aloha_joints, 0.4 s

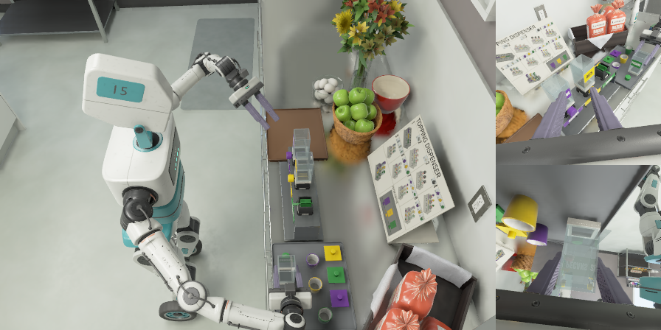R joints 67 52 -60 43 131 -100 81, 527 -337 999, -1 87 -50, -100 -1 0, 59. L joints 89 58 -51 122 87 -72 25, 491 130 1246, 62 -54 -58, -65 -76 0, 45. Torso joints 399. Base. Camera 442 -866 2283, -3 61 -79, 100 0 -4
[1.546, 1.021, -0.893, 2.130, 1.523, -1.256, 0.443, 0.35, 1.162, 0.910, -1.048, 0.743, 2.289, -1.743, 1.407, 0.46, 0.399, 0.000, 0.000, 0.000]

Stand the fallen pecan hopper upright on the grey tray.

[1.546, 1.021, -0.893, 2.130, 1.523, -1.256, 0.443, 0.35, 1.153, 0.903, -1.047, 0.729, 2.285, -1.742, 1.391, 0.43, 0.399, 0.000, 0.000, 0.000]
